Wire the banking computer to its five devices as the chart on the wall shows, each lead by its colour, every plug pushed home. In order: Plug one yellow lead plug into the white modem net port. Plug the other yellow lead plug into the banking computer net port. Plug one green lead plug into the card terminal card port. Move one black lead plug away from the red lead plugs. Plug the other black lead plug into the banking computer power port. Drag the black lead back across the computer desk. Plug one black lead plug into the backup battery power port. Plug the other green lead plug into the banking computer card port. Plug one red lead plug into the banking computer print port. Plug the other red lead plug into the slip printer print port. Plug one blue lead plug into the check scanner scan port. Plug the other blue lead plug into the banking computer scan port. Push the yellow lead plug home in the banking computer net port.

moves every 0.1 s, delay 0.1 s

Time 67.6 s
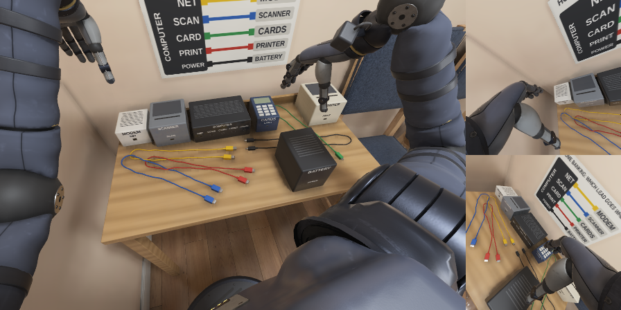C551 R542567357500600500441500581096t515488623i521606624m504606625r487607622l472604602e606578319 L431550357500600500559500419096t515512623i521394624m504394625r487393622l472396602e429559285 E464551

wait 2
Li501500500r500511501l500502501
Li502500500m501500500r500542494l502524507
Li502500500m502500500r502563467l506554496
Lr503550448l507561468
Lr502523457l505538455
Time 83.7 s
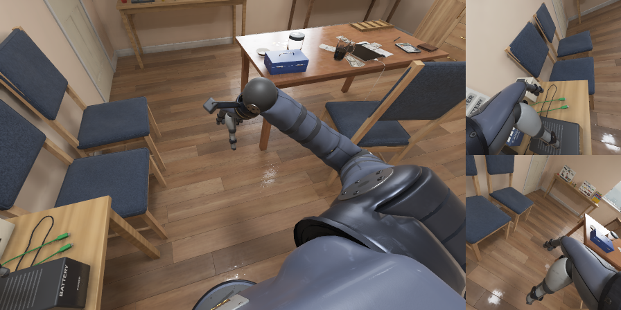C551 R496608365487599495465500594096t515488623i523606624m506606625r490541566l479539560e579600328 L379608280509599511578500438096t515512623i523394624m506394625r490460566l479461560e379576181 E464551

R500500500 L500500499
B505500499
B516500499
B530500500
R497503504 B542500500
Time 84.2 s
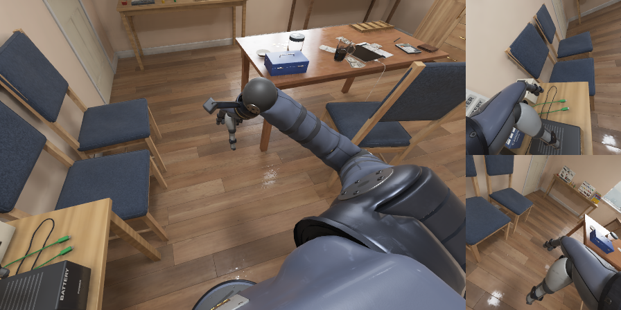C551 R495607366487599495465500594096t515488623i523606624m506606625r490541566l479539560e579600328 L378607280508599511579501438096t515512623i523394624m506394625r490460566l479461560e379576180 E464551

B551500499
B557500499
B560500499
B560500500
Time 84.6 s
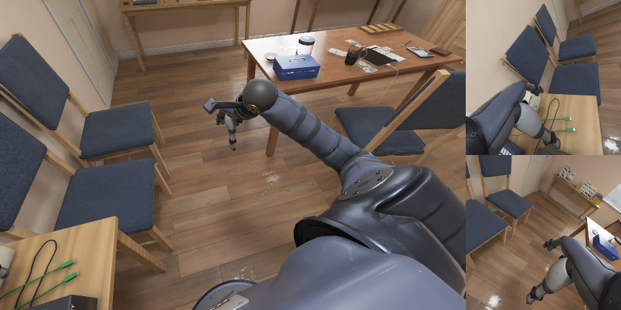C551 R496608365487599495465500594096t515488623i523606624m506606625r490541566l479539560e579600328 L379608279509599511579500438096t515512623i523394624m506394625r490460566l479461560e379576180 E464551

B558500500
B552500499
B542500499
B531500500
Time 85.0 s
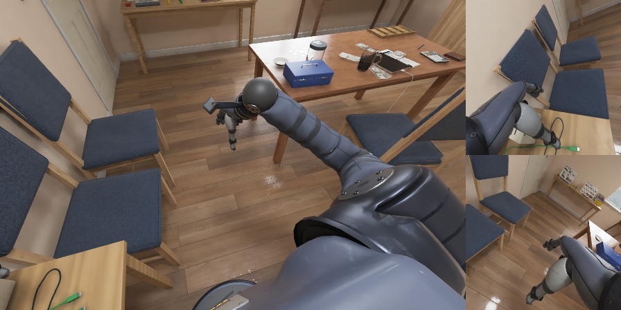C551 R496608365487599495465501594096t515488623i523606624m506606625r490541566l479539560e581600325 L379608279509599511578500438096t515512623i523394624m506394625r490460566l479461560e381576177 E464551

B518500500
B506500501
B500500506
B499500513
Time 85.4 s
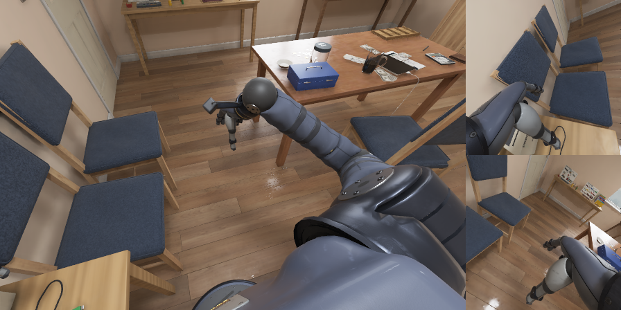C551 R496608365487599495465501594096t515488623i523606624m506606625r490541566l479539560e579600328 L379608279509599511578500438096t515512623i523394624m506394625r490460566l479461560e379576180 E464551

B499500522
R498500501 L498501500 B500500530
R498500500 B500500537
B500500543
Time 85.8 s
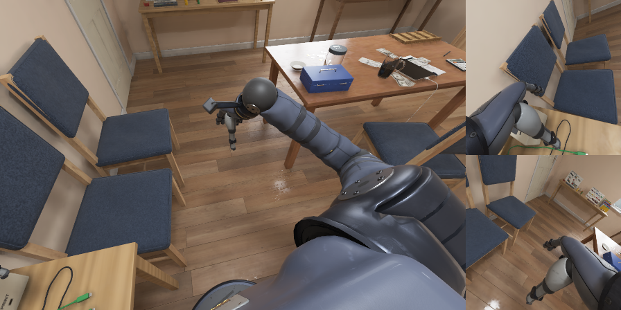C551 R495608365487599495465500594096t515488623i523606624m506606625r490541566l479539560e580600327 L379608279508599511579500438096t515512623i523394624m506394625r490460566l479461560e378576182 E464551

B500500549
L500500499500499500500 B500500556
R499500500 B500500561
R499500500500499500500 B500500566
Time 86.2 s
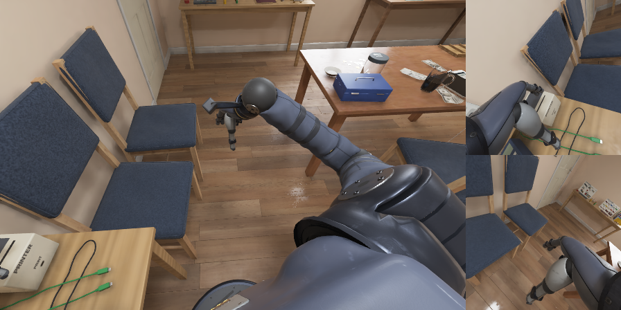C551 R495608365487599495465500594096t515488623i523606624m506606625r490541566l479539560e581600326 L378608279508599511579500439096t515512623i523394624m506394625r490460566l479461560e378576183 E464551

L500500499 B500500570
B500500574
L500499499 B500500577
B500500579
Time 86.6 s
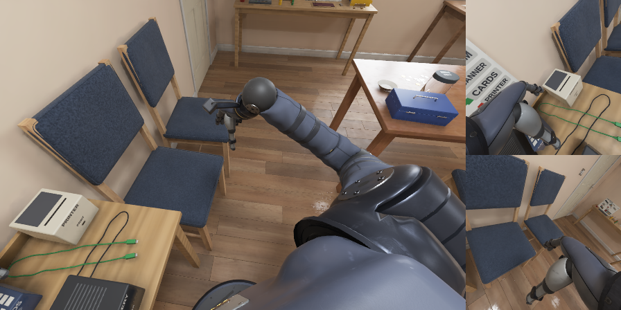C551 R495608365487599495464500593096t515488623i523606624m506606625r490541566l479539560e582600326 L379608279508599511579500439096t515512623i523394624m506394625r490460566l479461560e378576184 E464551

R499500500 B500500581
B500500582
B500500582
B500500581
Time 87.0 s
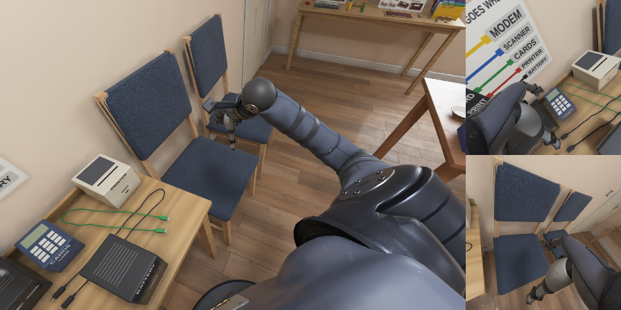C551 R495608365487599495464501593096t515488623i523606624m506606625r490541566l479539560e582600326 L379608279509599511579500439096t515512623i523394624m506394625r490460566l479461560e378576184 E464551

B500500580
B500500577
B500500574
B500500571
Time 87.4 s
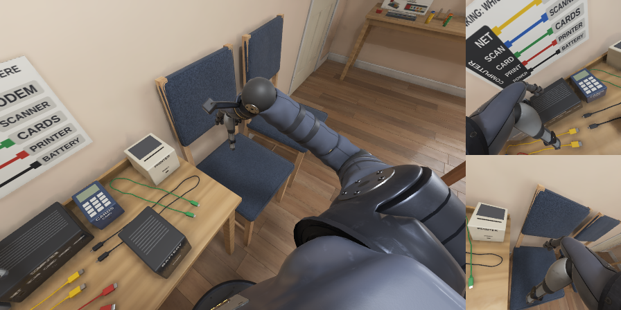C551 R495608365487599495464500593096t515488623i523606624m506606625r490541566l479539560e581600326 L379608279509599511579500439096t515512623i523394624m506394625r490460566l479461560e378576184 E464551

B500500567
B500500561
R501500500 B500500555
B500500550
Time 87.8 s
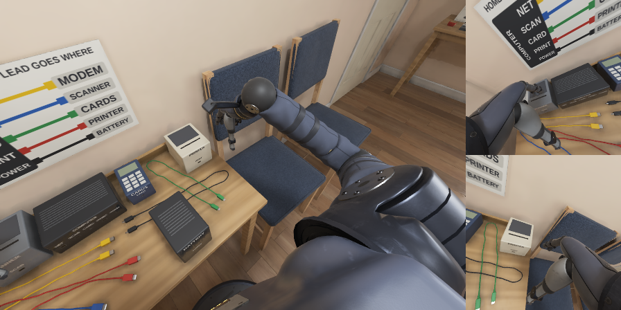C551 R495608365487599495464500593096t515488623i523606624m506606625r490541566l479539560e578600328 L379608279509599511579500439096t515512623i523394624m506394625r490460566l479461560e379576180 E464551

L501500501 B500500543
R501500500 B500500536
B500500529
R501500500 B500500522
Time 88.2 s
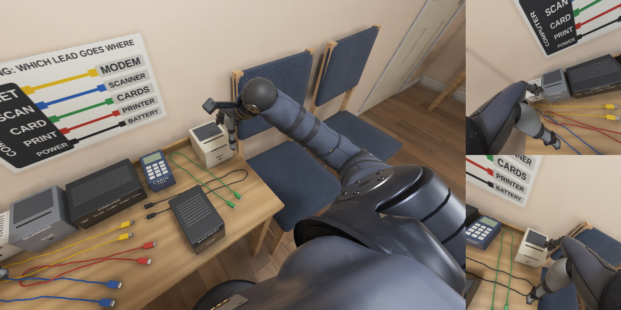C551 R495608366487599495464500593096t515488623i523606624m506606625r490541566l479539560e580600327 L379608279509599511579500439096t515512623i523394624m506394625r490460566l479461560e379576182 E464551

B500500514
R502500500500501500500 L501500501 B500500506
hold
hold
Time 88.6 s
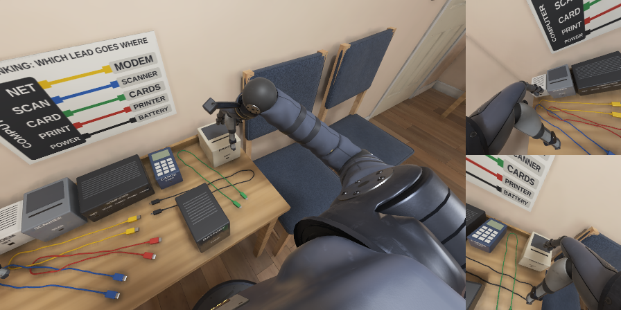C551 R496608365487599495465500593096t515488623i523606624m506606625r490541566l479539560e579600328 L379608279509599511579500439096t515512623i523394624m506394625r490460566l479461560e379576180 E464551

hold
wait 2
E514501
E540503
E574506
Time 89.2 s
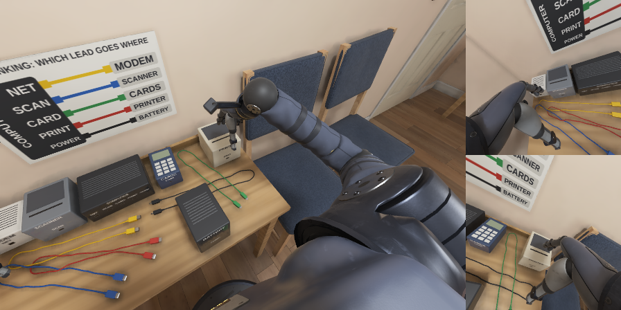C551 R496608365487599495465500594096t515488623i523606624m506606625r490541566l479539560e579600328 L379608280508599511579500439096t515512623i523394624m506394625r490460566l479461560e379576181 E464551

E603508
E620509
E619509
E601508
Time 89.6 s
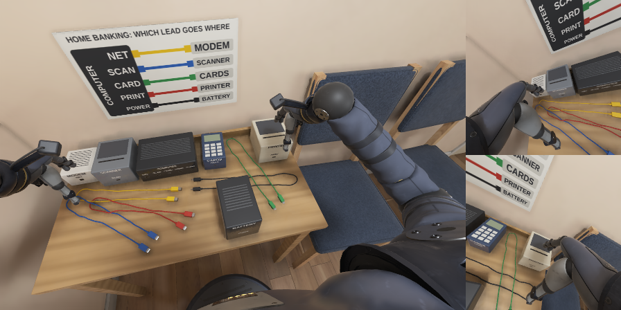C553 R538607361486599499497500600096t515488623i523606624m506606625r490541566l479539560e605600298 L400607317511599507555500416096t515512623i523394624m506394625r490460566l479461560e368576223 E483552

E569506
hold
hold
hold
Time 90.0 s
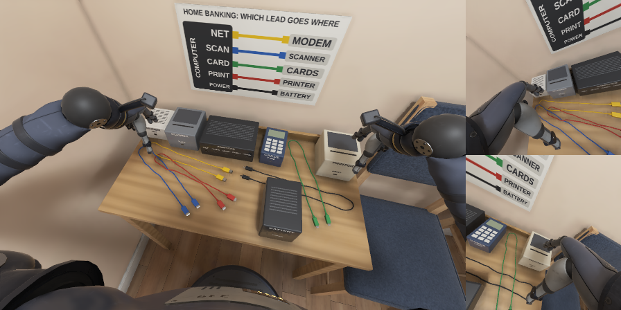C554 R587607335487599505539500592096t515488623i523606624m506606625r490541566l479539560e621599250 L442607353514599502515500401096t515512623i523394624m506394625r490460566l479461560e375575281 E508554

hold
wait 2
L501501500t500499500i500502501m500501500
L505505500500502500500t500491501i500512501m500509500
L511511501500504500500t500488501i500514501m500512500
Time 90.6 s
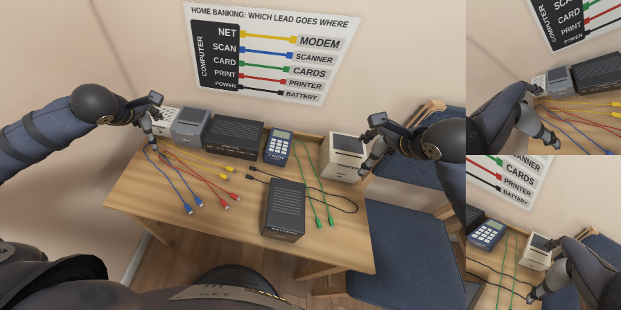C555 R588607333487599505540500592096t515488623i523606624m506606625r490541566l479539560e621599248 L445607354514599502513500401096t515512623i523395624m506394625r490460566l479461560e375575283 E509554

L520520503500507500500t500486501i501511500m500512500
L530529504500511500500t500489500i501510500m500512500
L537535505500513500500t500488500i500511500m500512500
L541538505501514500500t500487500i500511500m500512500
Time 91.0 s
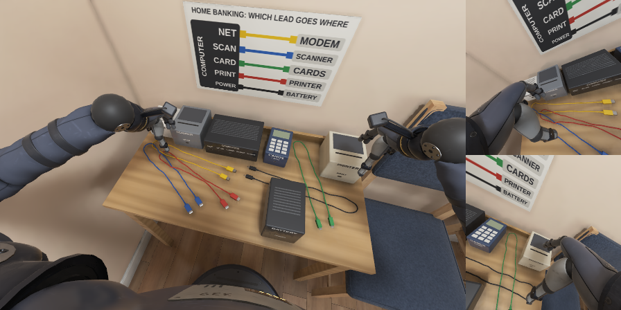C555 R588607333487599505540500592096t515488623i523606624m506606625r490541566l479539560e621599248 L453616355514599500502499400071t515496625i524411626m506409625r490460566l479461560e380582286 E509554

L542539505501515500500t500487500i500511500m500512500
L542540504500515500500t500490500i500512500m500512500
L541540504500514499500t500491500i500506500m500511500
L539540505501514499500t500498500i500505500m500505500
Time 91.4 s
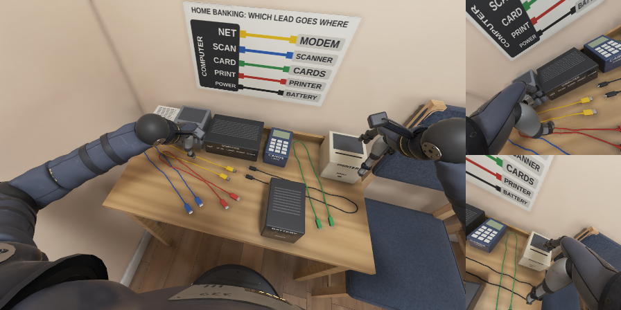C555 R588607333487599505540500592096t515488623i523606624m506606625r490541566l479539560e621599248 L472633357513599497480499402041t515482624i524426626m506425625r490460566l479461560e392594292 E509554

L534539504501512499500t500497500m500503500
L527535503501509500500i500503499
L517526502500506500500t500491498i499505498m500505498r500500498l500500498
L508516501500503500500t500498500i500502500m500501500r500500499l501500500e509508499
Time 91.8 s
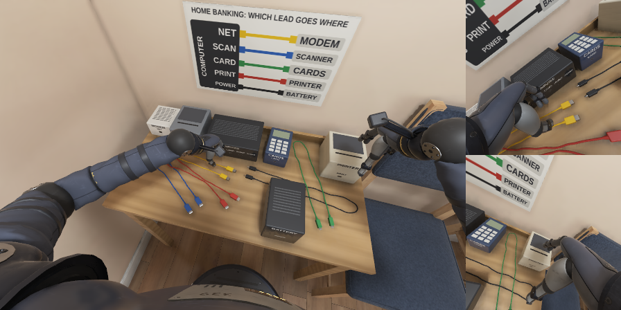C555 R588607333487599505540500592096t515488623i523606624m506606625r490541566l479539560e621599248 L487650358513599495462500407031t515477625i524431625m506431625r490460566l479461560e403602295 E509554

L503508501i500499500m500499500r500500501
Li500498501r500500501l500500501
hold
hold
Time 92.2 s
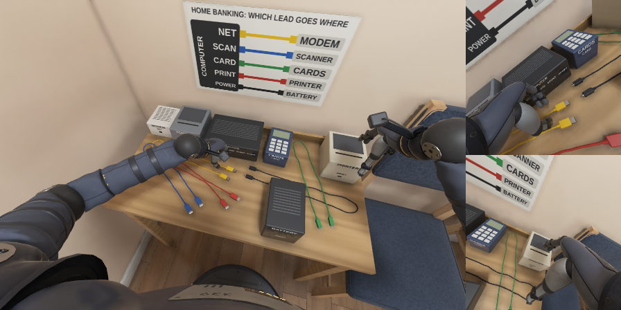C555 R588607333487599505540500592096t515488623i523606624m506606625r490541566l479539560e621599248 L489655359512599494460500408028t515475624i523432625m506431625r490460566l479461560e405604295 E509554

L503503499
L507507499
L512513499500501500500
L515517499
L512516499
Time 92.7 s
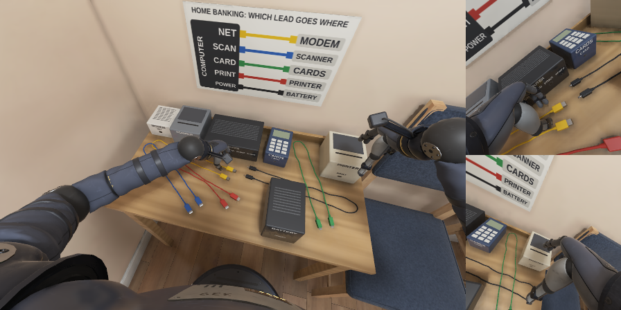C555 R588607333487599505540500592096t515488623i523606624m506606625r490541566l479539560e621599248 L492658359512599494459500409029t515475625i523432625m506431625r490460566l478461560e408606296 E509554

L507513499
L503509500
L501505500
L500502500
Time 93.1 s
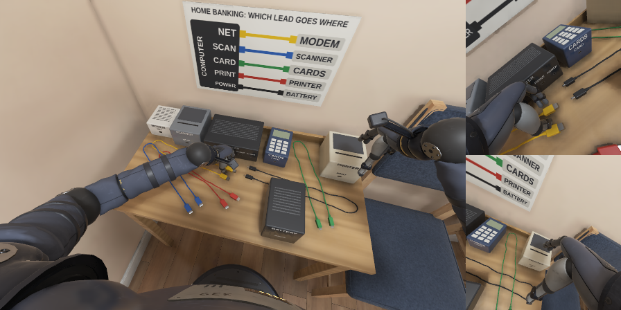C555 R588607333487599505540500592096t515488623i523606624m506606625r490541566l479539560e621599248 L496664358512599494459500409029t515475625i523432625m506431625r490460566l478461560e412609295 E509554

hold
hold
L500500500
L500502500
L500503500
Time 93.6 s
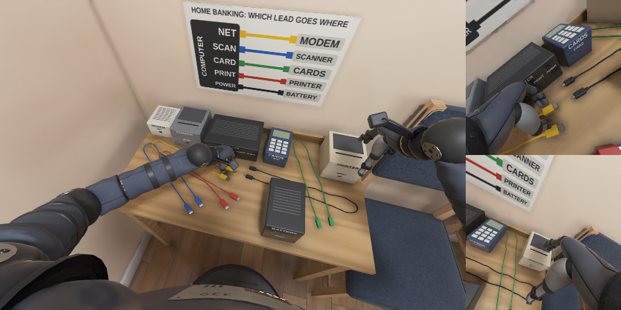C555 R588607333487599505540500592096t515488623i523606624m506606625r490541566l479539560e621599248 L496665358512599494459500409029t515475625i523432625m506431625r490460566l478461560e412609295 E509554

L500503500
L500503500
L500504499
L500505499
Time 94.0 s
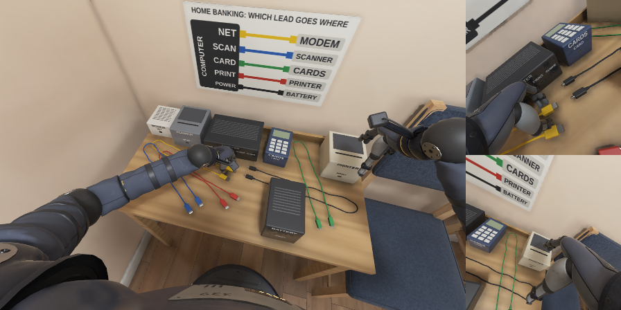C555 R588607333487599505540500592096t515488623i523606624m506606625r490541566l479539560e621599248 L496666359513599495459500409028t515475624i523432625m506432624r490460566l478461560e413609295 E509554

L499506499m501499501
L499500500500500500500m501499502
hold
L500501500
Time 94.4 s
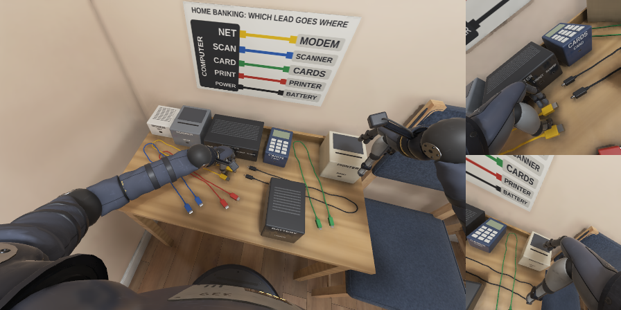C555 R588607333487599505540500592096t515488623i523606624m506606625r490541566l479539560e621599248 L496665359513599495459501409028t515475625i523432625m507432625r490460566l478461560e412609295 E509554

hold
Lm500498501
hold
L500501499499500500500t500493500i500507500m500507500
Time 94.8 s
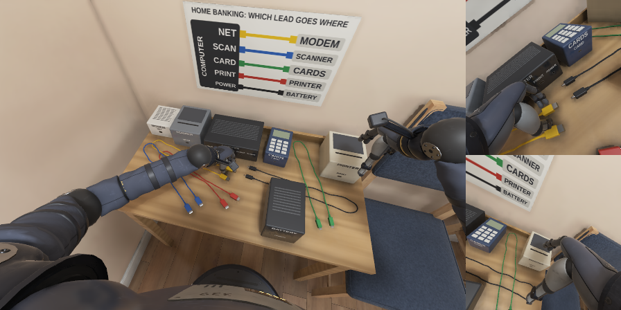C555 R588607333487599505540500592096t515488623i523606624m506606625r490541566l479539560e621599248 L496665359513599495459501409028t515475625i523432625m507432625r490460566l478461560e412609295 E509554

L501501500t500497500i500503500m500501500
L501502501499501500500t501489497i500505498m500506498r500500498l501500499
Lt502479493i499510497m499510496r500500497l501500497
L500500500499500500500t503471489i498514496m499514495r500500497
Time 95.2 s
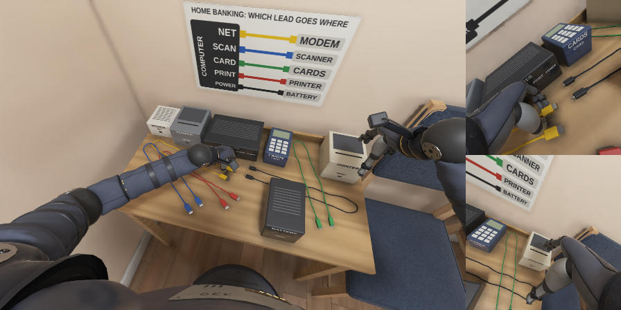C555 R588607333487599505540500592096t515488623i523606624m506606625r490541566l479539560e621599248 L496666359513599494459500409015t516467623i523437624m507437624r490460565l479461559e413609295 E509554

Lt502476491i498513496r500500497l501500497
Lm499512495r500500497
Lt502477490i498513495r500500497l500500498
L499499500r500500497l500500498
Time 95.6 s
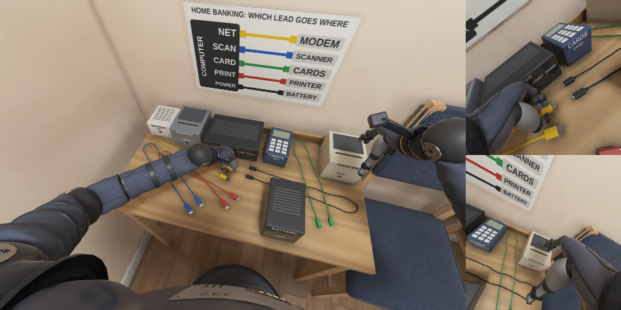C555 R588607333487599505540500592096t515488623i523606624m506606625r490541566l479539560e621599248 L496666359513599493459499409011t516465623i523438625m506439624r490460562l479461556e413609296 E509554

L498497500l500500498
L495493500r500499497l500499498
L490485501500498500500
L483476502500495500500
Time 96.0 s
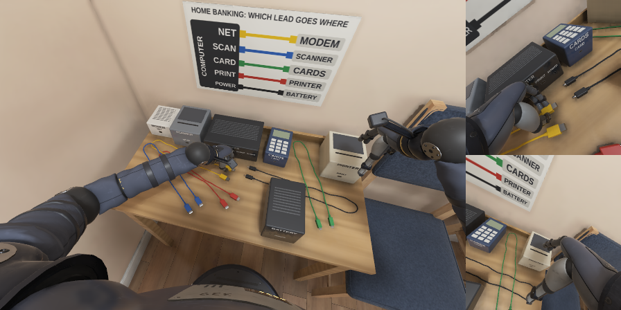C555 R588607333487599505540500592096t515488623i523606624m506606625r490541566l479539560e621599248 L495663359513599493459499409011t516465623i522438625m505439624r490460558l479460553e411608296 E509554

L474468503500489500500r500499499l500499498
L467464503500483500500
L462462504500478500500
L459464506500474500500t501477490i499514495r499499499
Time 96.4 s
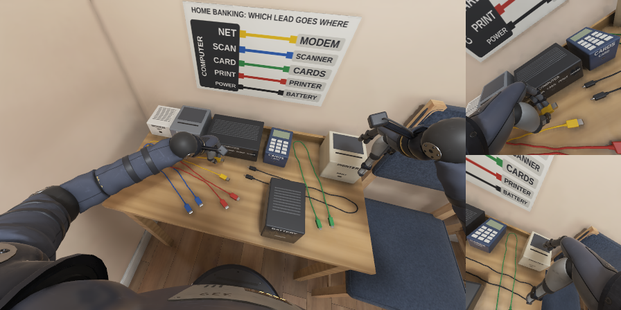C555 R588607333487599505540500592096t515488623i523606624m506606625r490541566l479539560e621599248 L482649360514599497478500402011t516465623i522438625m505439624r490459557l478459551e403604294 E509554

L457472506499472501500e487495493
L456482506499471501500e490498492
L455492506500470501500e492499491
L453498506500470501500e493499492
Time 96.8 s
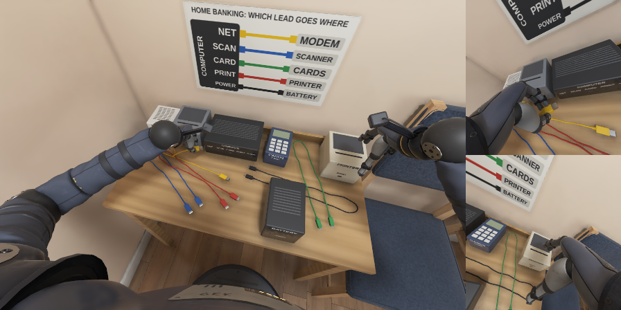C555 R588607333487599505540500592096t515488623i523606624m506606625r490541566l479539560e621599248 L463638363514599503521499402011t515465623i523438625m505439624r490458556l478459551e397601291 E509554

L453500506499470500500e492496495
L454502506499469500500e489487502
L454504506500469501500e487479508
L454507506500470501500e488478509
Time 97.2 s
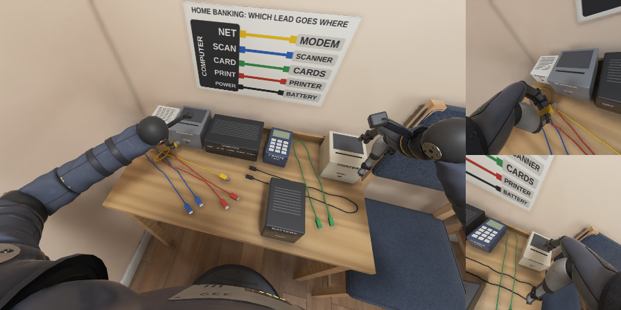C555 R588607333487599505540500592096t515488623i523606624m506606625r490541566l479539560e621599248 L443638366512599508563499422011t515465623i523438625m505439624r490458556l478459551e392598289 E509554

L454514506500470501500e492481509
L455521506500470501500e497487508
L459525506500473501500e500491508
L466523504499478500500e502497506
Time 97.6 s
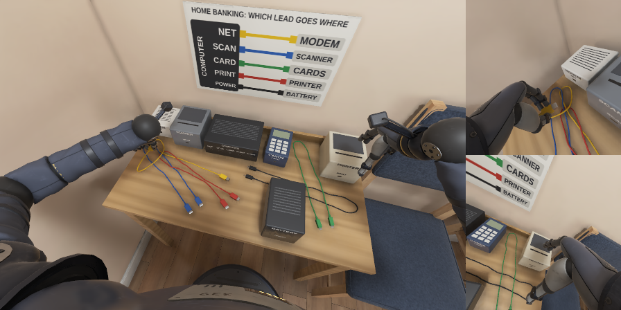C555 R588607333487599505540500592096t515488623i523606624m506606625r490541566l479539560e621599248 L425644368507599512588500453011t515465623i523438625m505439624r490458556l478459551e388590292 E509554

L477516503500485500500e503500504
L488509502500491501500e502499503
L495503500
hold
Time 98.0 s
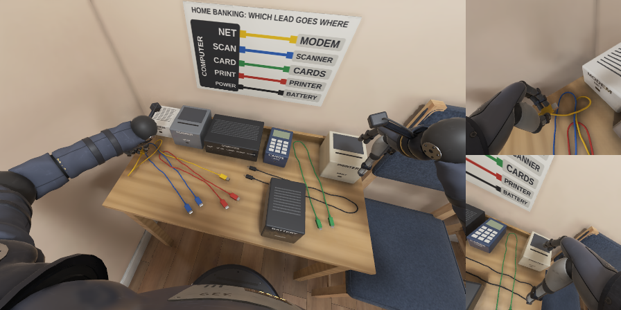C555 R588607333487599505540500592096t515488623i523606624m506606625r490541566l479539560e621599248 L413652370503599513597500477011t515465623i523438625m505439624r490458556l478459551e389588294 E509554

hold
hold
L503502508
L505504517501501499500
L508508528e517502517
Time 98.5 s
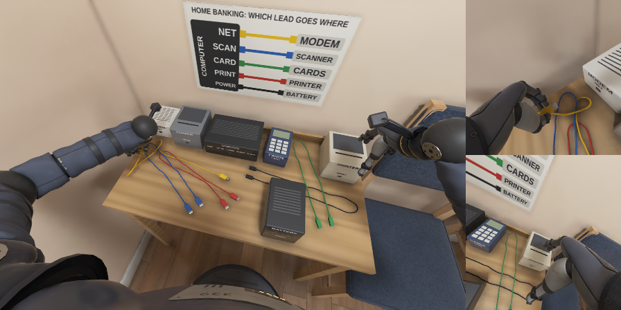C555 R588607333487599505540500592096t515488623i523606624m506606625r490541566l479539560e621599248 L414652371503599513597500477011t515465623i523438625m505439624r490458556l478459551e390589295 E509554

L510511536502502500500e523499525
L510512536e525496526
L508511532501501500500t500478491r500499499e524494524
L506507522e518494517
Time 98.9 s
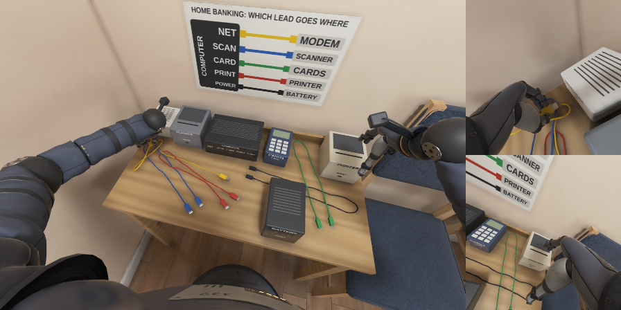C555 R588607333487599505540500592096t515488623i523606624m506606625r490541566l479539560e621599248 L417656383504599514597500475011t515465623i523438625m505439624r490458556l478459551e399588305 E509554

L503504512e510496509
L501502505501500500500e504498504
hold
hold
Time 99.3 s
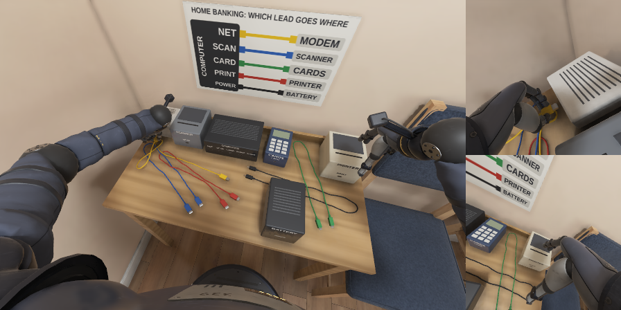C555 R588607333487599505540500592096t515488623i523606624m506606625r490541566l479539560e621599248 L419659392504599515597500475011t514465623i523439625m505439624r490457556l478459551e405587310 E509554

L501499503500498500500
L501499506500496500500
L502499507501497500500
L502500506t502477490e507497506
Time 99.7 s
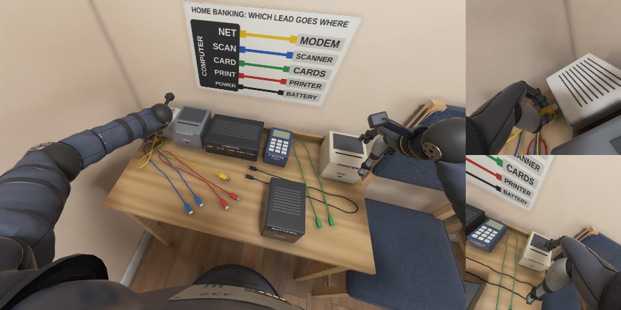C555 R588607333487599505540500592096t515488623i523606624m506606625r490541566l479539560e621599248 L419659393504599515597500478011t514465623i523439625m505439624r490457556l478459551e407587312 E509554

L502501506500499500500e508495508
L503500507e509496508
L503499505500499500500
hold
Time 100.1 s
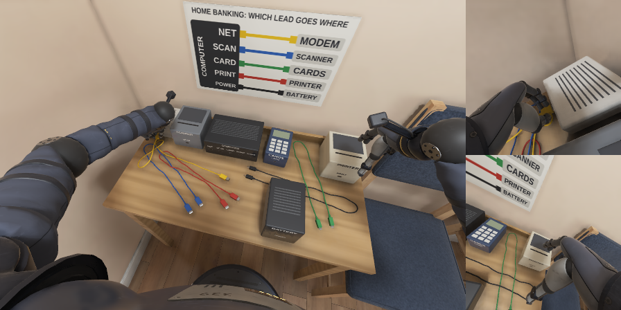C555 R588607333487599505540500592096t515488623i523606624m506606625r490541566l479539560e621599248 L420659396503599516598500480011t514465623i523439625m505439624r490457556l478459551e410586314 E509554

hold
L502500504t504474489i498514494m500514494
L504500507t504473488i498515494m500515493
L505500508501499499500t505472487
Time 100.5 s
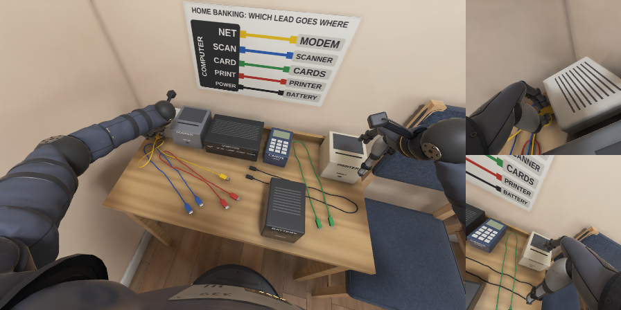C555 R588607333487599505540500592096t515488623i523606624m506606625r490541566l479539560e621599248 L420659396503599515598500481011t514465623i523439625m505439624r490457556l478459551e411585315 E509554

L505500509
L506500510
L507500510500500500500
hold
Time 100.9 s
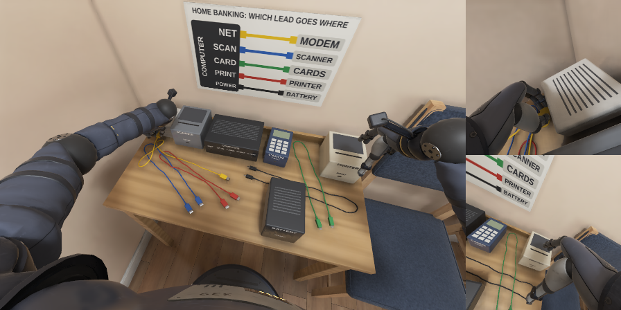C554 R588607333487599505540500592096t515488623i523606624m506606625r490541566l479539560e621599249 L421659399503599516598500482011t512465623i523439624m505438624r490457556l478459551e414586317 E509554

hold
hold
L505501505501501499500t506479492i499512496m500512495
L504501505t502493498i500504499m500504499
L503501503t500501500i500499500m500499500
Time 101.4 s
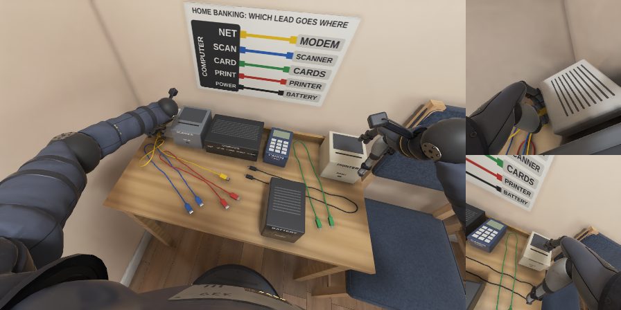C554 R588607333487599505540500592096t515488623i523606624m506606625r490541566l479539560e622599249 L421659399502599515599501483011t512465623i523439625m505438624r490457556l478459551e416586318 E509554

L502502501t500502500i500498500m500498500
L501502499t501503500i500497500m500497500
L499502498
L499502497
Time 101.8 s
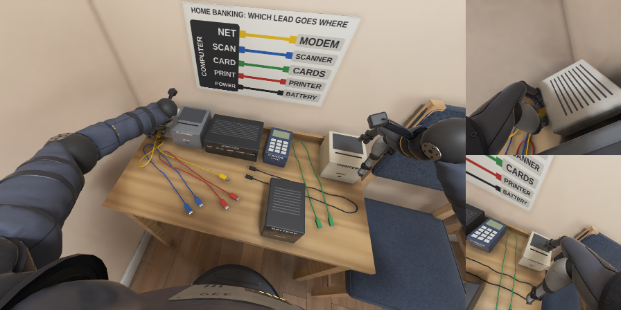C555 R588607333487599505540500592096t515488623i523606624m506606625r490541566l479539560e621599248 L421659399503599516598500482017t512468623i523436625m505435625r490457556l478459551e414585316 E509554

L498501497i500499500
L498498498t500502500m500501500r500500501l500500501
R499500500 L499494498t501503501r500501504l500501503
L500487497t502503501m501500500r500501503
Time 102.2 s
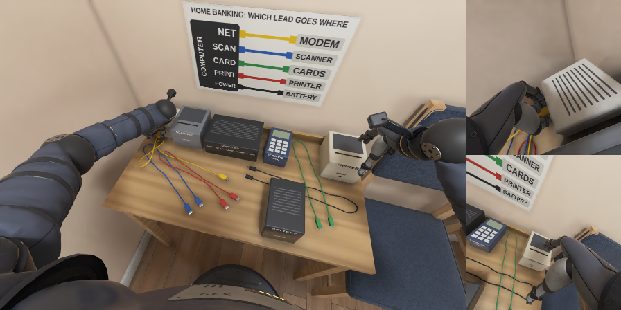C555 R588607333487599505540500592096t515488623i523606624m506606625r490541566l479539560e621599248 L420659398503599516598500482019t512469623i523435625m505435625r490457556l478459551e413585316 E509554

L501480495500501500500i501500500r500502506l501502505
R501499500 L506473491500506500500t502501500i501499500m501499500r500500504l501501503
L513468486500512500500t501501500r500500504l500500503
L521466482499519500500r500500502l500500503
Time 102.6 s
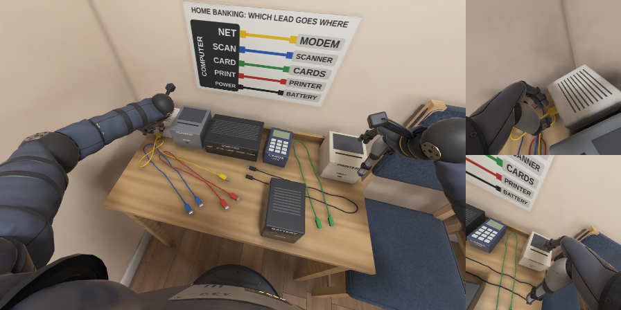C555 R588607333487599505540500592096t515488623i523606624m506606625r490541566l479539560e621599248 L421651395503599516598500478022t514472624i524435625m506434625r490459562l478461556e407582314 E509554

R500500499 L528469480499525500500r500500502l500500502
L533475478499528499500r500500502l501500502
L534480478499529499500
L534488478499530500500r500501501
